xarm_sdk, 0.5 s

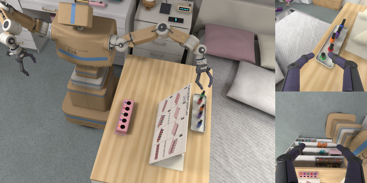R 371 -225 161, -2 26 -97, -100 -1 2, 89, tips 0 -53 146, 0 52 147. L 229 867 113, 60 37 -71, 52 -85 0, 38, tips 0 27 146, 0 -27 147. Base. Camera 1257 553 1404, -57 -6 -82, -19 98 5
right.set_servo_cartesian([371.3, -224.7, 161.0, 179.0, 14.9, -89.6])
right.set_gripper_position(597)
right.move_thumb(0.0, -52.9, 146.0)
right.move_index(0.0, 52.3, 147.1)
left.set_servo_cartesian([229.4, 866.7, 113.5, -179.8, -45.0, 31.2])
left.set_gripper_position(253)
left.move_thumb(0.0, 27.4, 146.0)
left.move_index(0.0, -26.7, 146.6)
base.move(0.0, 0.0, 0.0)

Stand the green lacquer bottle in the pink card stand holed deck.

right.set_servo_cartesian([371.4, -224.7, 161.0, 179.0, 15.0, -89.6])
right.move_thumb(0.0, -52.8, 146.1)
right.move_index(0.0, 52.6, 147.1)
left.set_servo_cartesian([235.1, 863.7, 100.7, -179.9, -44.9, 31.8])
left.set_gripper_position(187)
left.move_thumb(0.0, 22.4, 146.0)
left.move_index(0.0, -21.7, 146.6)
base.move(-0.1, 0.1, 0.0)
